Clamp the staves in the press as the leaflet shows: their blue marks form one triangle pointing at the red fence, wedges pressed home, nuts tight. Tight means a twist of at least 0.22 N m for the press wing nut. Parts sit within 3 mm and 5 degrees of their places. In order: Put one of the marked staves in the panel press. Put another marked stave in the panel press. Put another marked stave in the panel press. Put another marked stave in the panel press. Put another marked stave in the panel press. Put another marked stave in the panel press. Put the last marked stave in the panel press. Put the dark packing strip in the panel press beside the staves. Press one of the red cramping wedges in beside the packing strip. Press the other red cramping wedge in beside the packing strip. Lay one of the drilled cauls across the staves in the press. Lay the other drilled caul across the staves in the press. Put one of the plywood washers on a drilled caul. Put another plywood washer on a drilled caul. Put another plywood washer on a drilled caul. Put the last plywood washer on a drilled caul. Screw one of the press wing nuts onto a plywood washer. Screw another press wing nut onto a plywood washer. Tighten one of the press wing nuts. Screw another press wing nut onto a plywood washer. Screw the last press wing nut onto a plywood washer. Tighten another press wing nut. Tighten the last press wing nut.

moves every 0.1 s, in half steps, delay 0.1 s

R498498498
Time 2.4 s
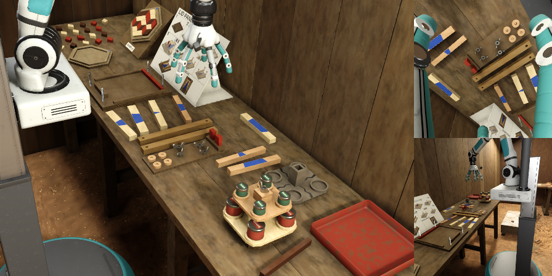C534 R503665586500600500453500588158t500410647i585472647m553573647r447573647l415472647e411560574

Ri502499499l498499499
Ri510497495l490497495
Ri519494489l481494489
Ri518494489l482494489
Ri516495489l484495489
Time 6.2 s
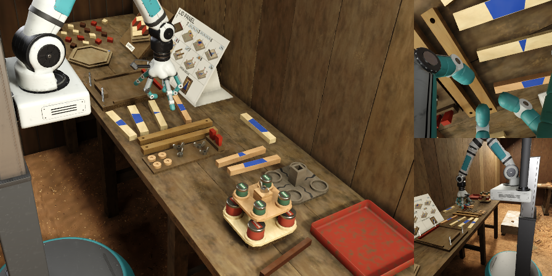C534 R468722645500600499580500560037t500472632i612463630m515521632r485520632l388463630e427575607

R473540540502526500500
R473540540502524502500m501501501
R473540540502522502500
R476536535500518500500
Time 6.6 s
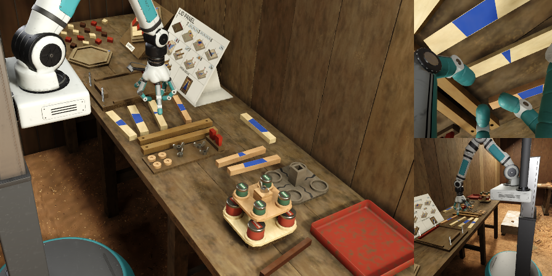C534 R463730653500600500589500545039t500472632i612464630m516523632r484522632l388464630e428580614

R479530531500514500500i502499498l498499498
R484522523502510500500
R487516517502508500500
R493508507i500500499l500500499
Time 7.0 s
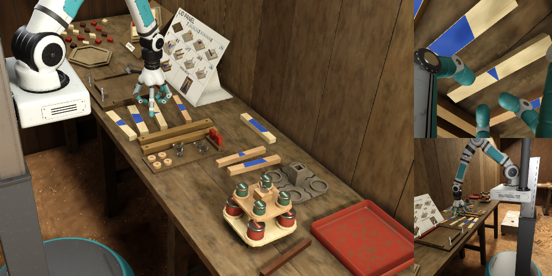C534 R459737660500600500594500535040t500472632i612464630m516523633r484522632l388464630e428585621

R498502500
hold
hold
Ri500500501l500500501
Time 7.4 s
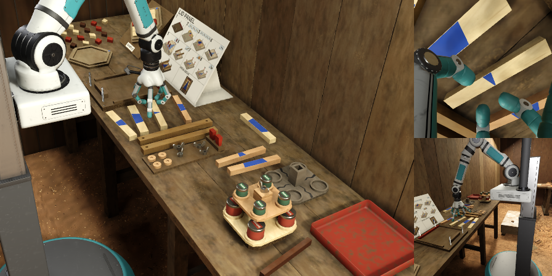C534 R458738661500600500594500533040t500472632i612464629m516523633r484522632l388464629e428586622

hold
R499496496i500500501l500500501
hold
hold
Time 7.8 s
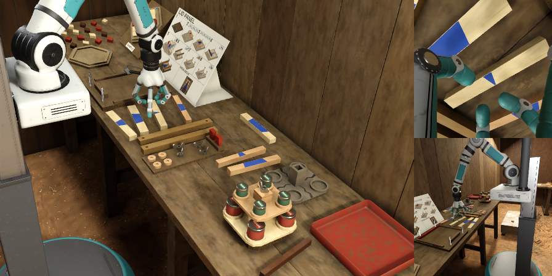C534 R458738661500600500594500533040t500472632i613464629m516523633r484522632l387464629e428586622

Ri501500499l499500499
hold
R500500498
R511514502i502499498l498499498
R522530506
R526546507
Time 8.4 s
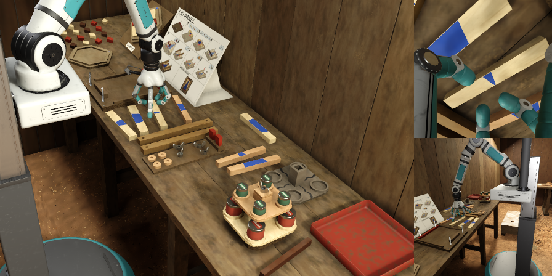C534 R459739661500600500594500533040t500472632i611464631m516523633r484522632l389464631e429587623

R524552508
R515544505
R504530501
R500514498
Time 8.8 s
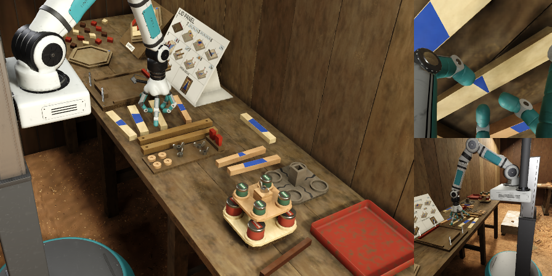C534 R464750663500600500594500533040t500472632i613463629m516523633r484522632l387463629e435596627

hold
hold
hold
Rt500504500m498497500r502498500
Rt500505500m497496500r503496500
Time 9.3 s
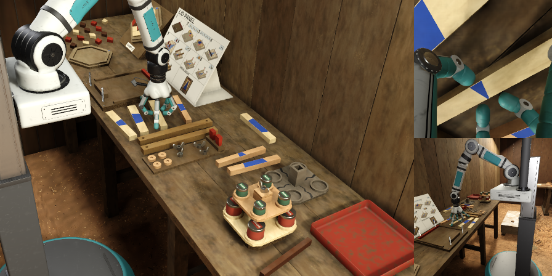C534 R464752663500600500594500533040t500472632i613463629m516523633r484522632l387463629e435598628

Rt500505500m497496500
Rt500504500m497496500r503496500
Rt500504500m497496500r503496500
Rt500504500m497496500r503496500
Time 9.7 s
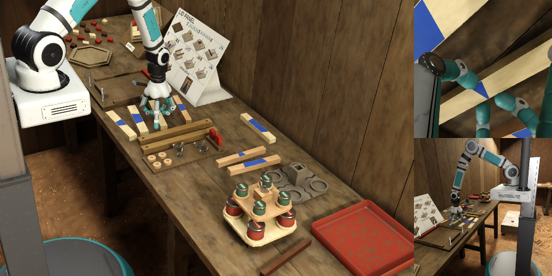C534 R464752663500600500594500533027t500478633i613463629m512518633r488518633l387463629e435598628

Rt500500499i499500500m499498499r500499499l501500500
Rt500503497i498501502m498497497r501497497l502501502
Rt500505495i495502505m497495495r502495495l505502505
Rt500506496i494502506l506502505
R498486498t500507496i493502506m497494496r503495497l507502506
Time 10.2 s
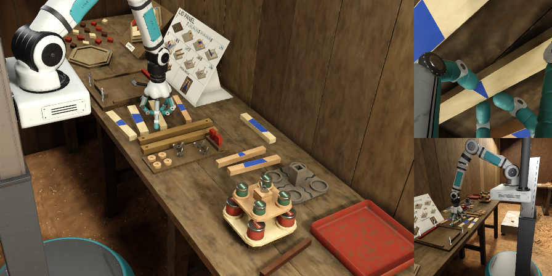C534 R464752663500600500594500533027t500478632i610465632m512518633r488517632l390465632e435598628

R496466503i493502505m498494496l506502505
R487442515i494502504l504501503
R470424534500498500500i495502503
R454420556500494500500i494502503r502494496
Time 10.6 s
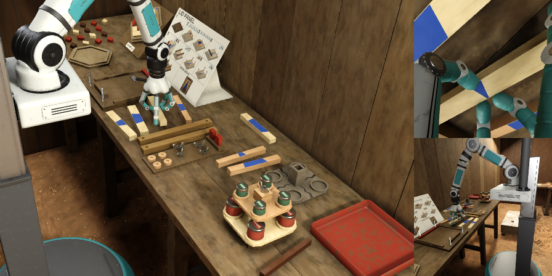C534 R463745665500600500594500533026t500478632i601467639m511517632r488518632l398467639e432593626

R443430572500492500500i494502504
R435442584500490500500i494502504l501500501
R430454589500488500500i494502503
R428464590500486500500i498501501
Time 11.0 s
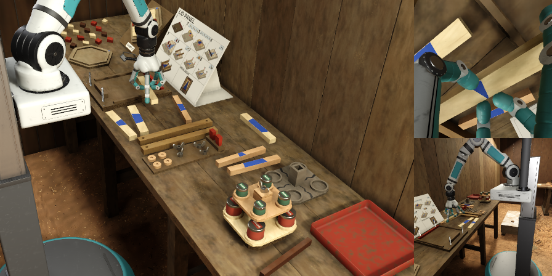C534 R451731680501600500592499538026t500478632i595469643m511517632r488518632l400467640e421586627

R426470590500486502500
R428476590500488502500i498500500m499493496
R431480587500490502500
R441484573502492500500
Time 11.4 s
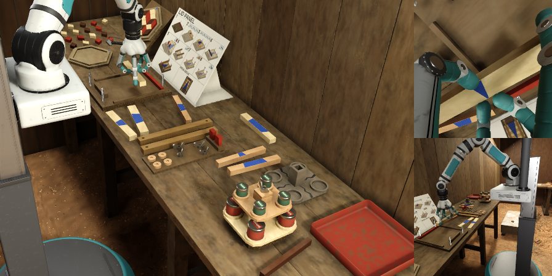C534 R436724700500600499588500547026t500478632i591471644m511517632r488518632l401467640e411588634

R455488554502494500500m499493497r501493497
R473492530
R490494510
hold
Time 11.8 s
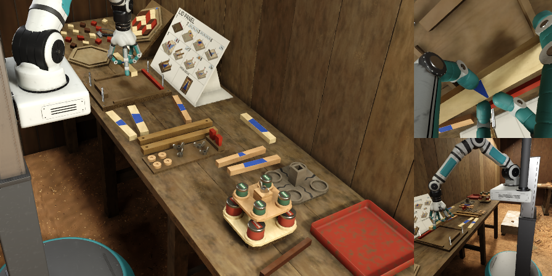C534 R425722713501600500586500551026t500478632i589471645m511517633r489517633l401467640e406592639

hold
hold
R513512506
R530526517
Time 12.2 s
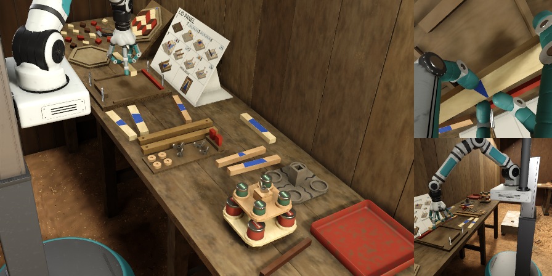C534 R426722713500600500586500551026t500478632i589471645m511517633r489517633l401467640e406592638

R548540525500502500500
R557546532m500493497r500493496
R562552535
R559552533
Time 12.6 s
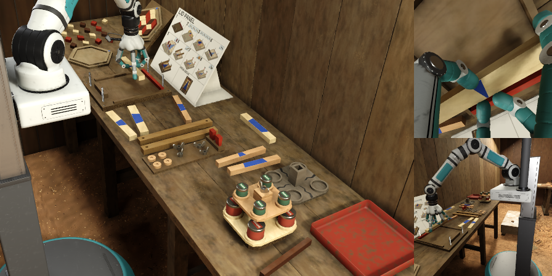C534 R435730719500600499586500550026t500478633i589471645m511517633r488517633l400467640e411602644

R555550530
R545544524
R527534513
R511526506
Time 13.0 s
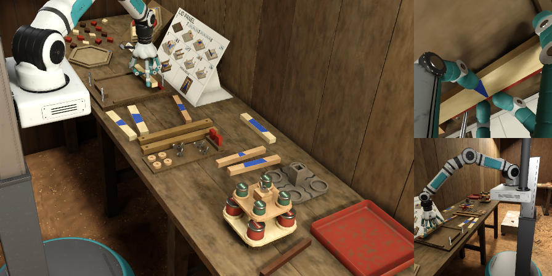C534 R447742726500600499586500550026t500478633i589471645m511517633r488517633l400467640e418617649

R504518501
R504514499m501493496r499493496
R502506500
hold
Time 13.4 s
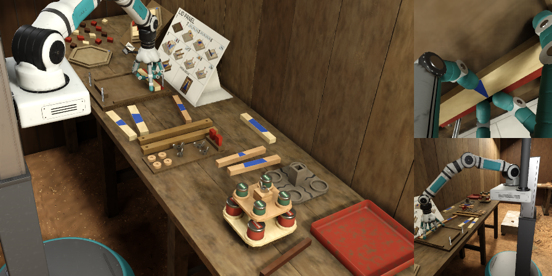C534 R449746727500600500586500550026t500478632i589471645m511517633r488517632l400467640e419622650

R500498498
hold
Rt500506497m500496498r500495498
Rt500502499m500498499r500498499
Rt500499500m500501500r500501500
Rm501501500r499501500
Rt500498500
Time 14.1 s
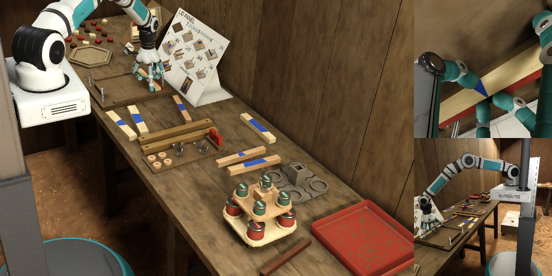C534 R449747727500600500586500550026t500477633i589471645m512517633r488517632l400467640e419623650

Rt500498500m501501500r499501500
Rt500496500i502500499m502503500r498503500l499500499
Rt500497500m502503500r498503500
Rt500499500
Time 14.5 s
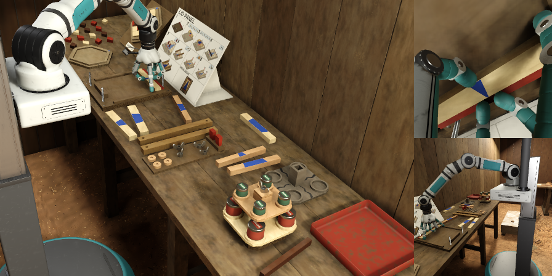C534 R449747727500600500586500550032t500474633i590471644m513519633r487519632l400467640e419623650

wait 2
Ri509497495m501501500r499501500l494498496
Ri512496493l491497493
Ri516495490l491497492
Rl493498494
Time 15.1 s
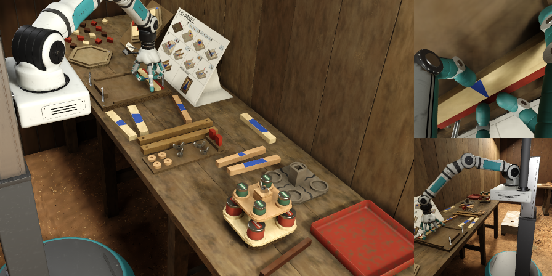C534 R449747727500600500586500550036t500474633i596469641m515521633r485521632l395466636e419623650

R499494496i508497494
R501474496i506498495l497499497
R504448491i505498496
R512420479500498500500
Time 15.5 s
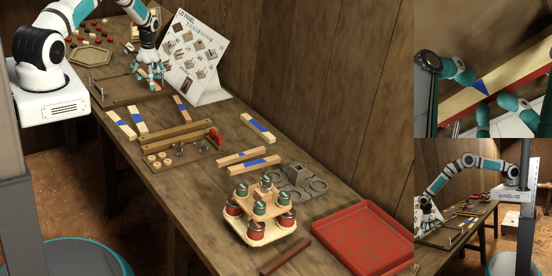C534 R449745727500600500586500550036t500474633i609465632m515521633r485521632l388464630e419621650

R523404461500494500500
R541410439500488500500
R556428420498480500500
R565452408498476500500
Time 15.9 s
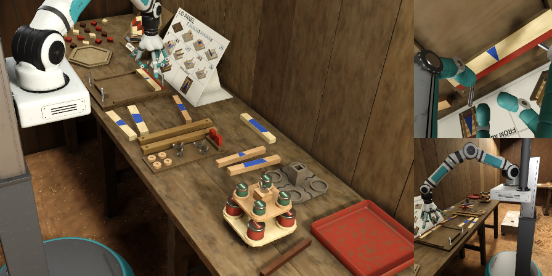C534 R456726717501600500583499556036t500474633i613463629m515521633r485521632l388463629e421601640

R569472403498472500500
R570488399500468500500
R570498399500466500500
R570506401500466500500
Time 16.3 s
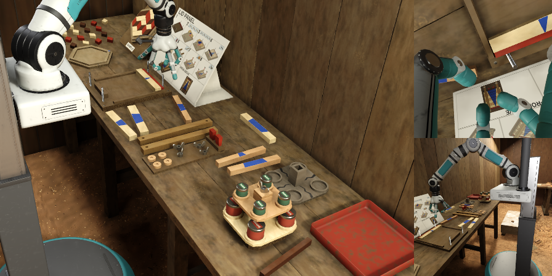C534 R469721699500600500571500571036t500474633i613463629m515521633r485521632l388463629e426594631

R568512401498464498500
R568516401498462498500
R569516403500462500500
R569514403500460500500
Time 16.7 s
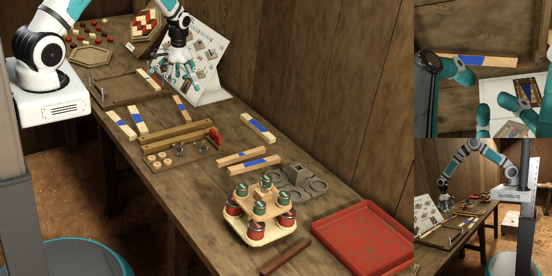C534 R484723678500600500549500587036t500474633i613463629m515521633r485521632l388463629e434591622

R567514403500460498500
R567514403500460498500
R566514401498460500500
R569514403498460500500
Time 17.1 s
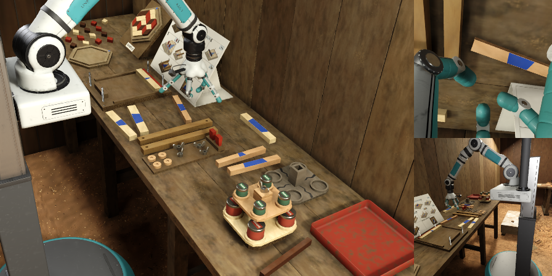C534 R499727658500600501522499598036t500474633i613463629m515521633r485521632l388463629e443591613

R569516403500460498500
R568516401500462498500
R568514401500464498500
R568516401500464500500
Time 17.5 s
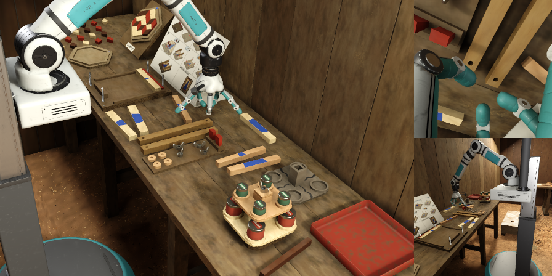C534 R514731637500600500492500600036t500474633i613463629m515521633r485521632l388463629e452594604

R568516401500466500500
R570516401500468498500
R570514401500470498500
R567514403498474498500
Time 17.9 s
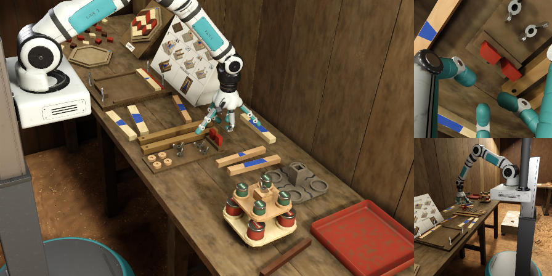C534 R529734616500600501467499594036t500474633i613463629m515521633r485521632l388463629e460600593

R562514410498478498500
R547512430500484500500
R531506451500490500500
R516502477
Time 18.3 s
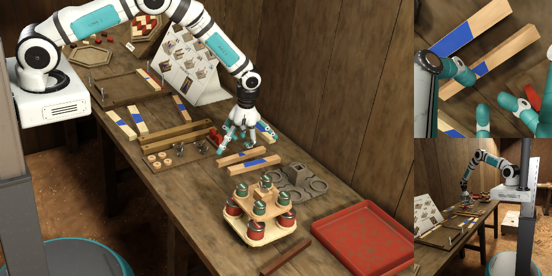C534 R543738597499600500452499588036t500474633i613463629m515521633r485521632l388463629e467608584

hold
R498498500500500498500
hold
hold
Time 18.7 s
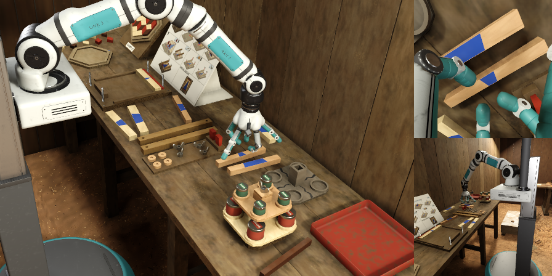C534 R545738594500600500450500587036t500474633i613463629m515521633r485521632l388463629e468609582

hold
hold
hold
R498498502
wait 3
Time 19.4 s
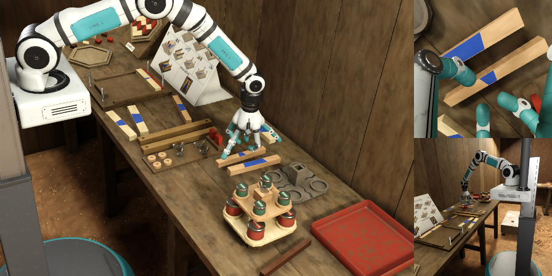C534 R545738594500600500450500587036t500474633i613463629m515521633r485521632l388463629e468609583

R493514507t500501500m500499500
R487532519t500503498i499500501m498497498r501498499l502501502
R486548521t500501500i500500499m499499500r501499500l499500500
R487552519t500501499m499499499l500500501
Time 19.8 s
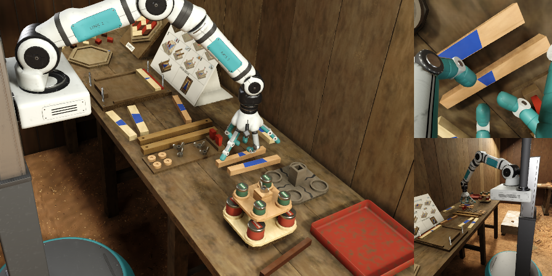C534 R544742596500600500450500587035t500475632i612463630m515520633r485521632l388463629e469611584

R492544512t500503499i499501501m499498499r501498499l503501503
R495530505t500500501i504499496m501500500r500499500l501500500
R496514499i504499496m501501501l499500499
R498504498i504499496
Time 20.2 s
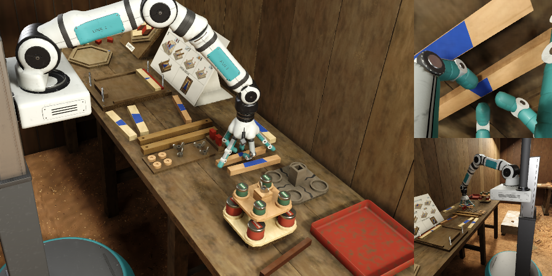C534 R542751599500600500450500587031t500477631i609465633m514519632r486519632l391465632e471617586

Rt500499500i503499498
Rl496499496
Rt500502500m499499500r501499501l498499498
Rt500505500m497496500r503497500l498499498
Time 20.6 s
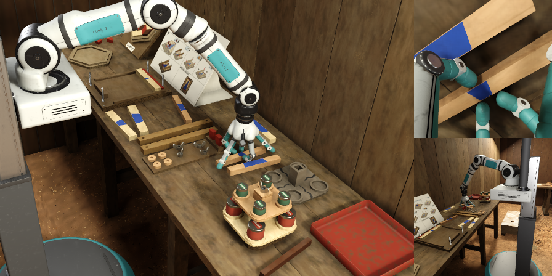C534 R542752599500600500450500587033t500475633i611464630m515520633r485519632l389464631e471617586

Rr503496500
Rt500505500m497496500r503496500
Rt500505500m497496500r503496500
Rm497496500r503496500
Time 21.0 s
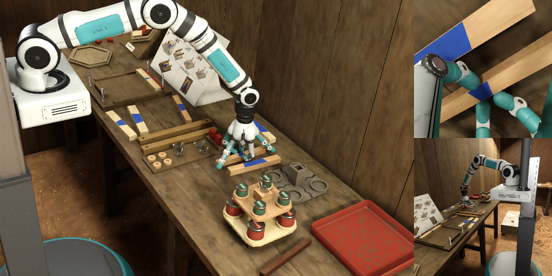C534 R542752599500600500450500587023t500481633i612464629m512516633r489516633l389464631e471617586

Rt500501499m499499499r501499499
Rt500503497i497501503m498497497r502497497l501500500
Rt500506495i494502505m497495495r503495495l504501503
Rt500507495l506502505
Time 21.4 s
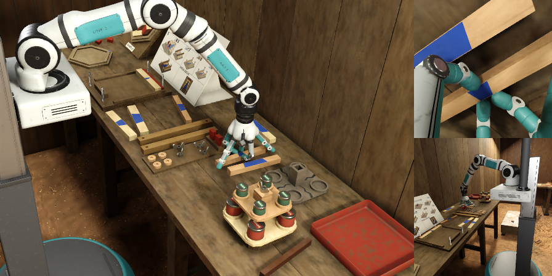C534 R542752599500600500450500587021t500482633i611464630m511515633r490515633l390464632e471617586

R498494500i494502505m497494496r503494496l506502504
R496474501i494502505l504501503
R493450505i494502504
R479422516500502500500i494502504
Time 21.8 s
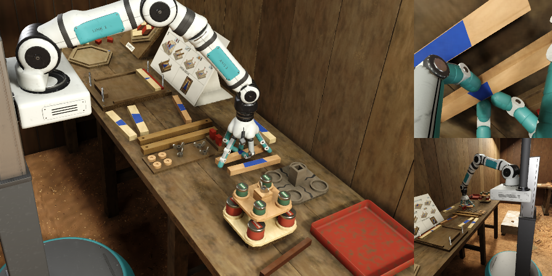C534 R542749599500600500450500587020t500482632i604466637m510515633r490515633l401468640e470616586

R463406532500506500500i493502504l499500499
R445410550500514500500i493502504r502493496
R429426565500522502500i493502504l499500499
R419446575500526502500i494502503m498493496
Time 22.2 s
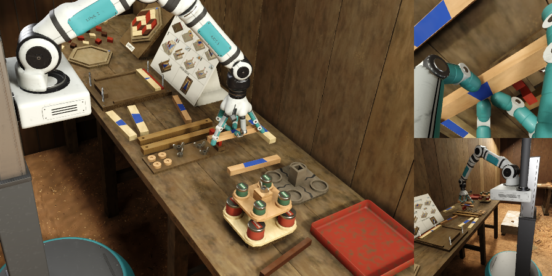C534 R533731608501600500457500590020t500482632i596469641m510515633r490515633l404469642e462600588

R413460578500528500500i495502503
R412474580500530500500
R412482580500532502500
R412490580500536502500
